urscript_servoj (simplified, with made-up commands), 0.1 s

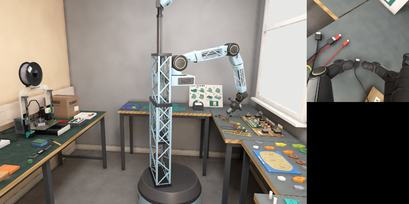R joints 1 72 3 92 68 38 -85, 719 192 46, -1 62 -79, 92 31 24, 20, tips 0 -23 158, 30 124 157, 0 20 160, -30 124 157. Torso joints 738. Base. Camera -506 -1774 635, 19 96 -21, 98 -19 0
servoj([0.0128, 1.2535, 0.0583, 1.5999, 1.1802, 0.6671, -1.4849])
rq_move(221)
set_thumb([0.000, -0.023, 0.158])
set_index([0.030, 0.124, 0.157])
set_middle([0.000, 0.020, 0.160])
set_ring([-0.030, 0.124, 0.157])
set_torso([0.738])
set_base([0.000, 0.000, 0.0000])

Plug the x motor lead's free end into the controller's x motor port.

servoj([0.0611, 1.2507, 0.1071, 1.6374, 1.2514, 0.6109, -1.5637])
rq_move(224)
set_thumb([0.000, -0.021, 0.158])
set_index([0.030, 0.125, 0.156])
set_base([0.000, 0.000, 0.0001])
